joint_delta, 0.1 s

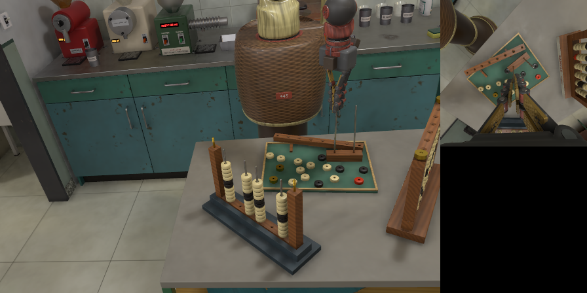R joints -16 15 29 107 0 29 59, 496 136 214, 0 0 -100, 68 73 0, 3. Torso joints 417. Base. Camera 1549 -79 781, -83 -12 -54, -6 99 -12

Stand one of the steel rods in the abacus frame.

R502486492505509519491497 B500500500
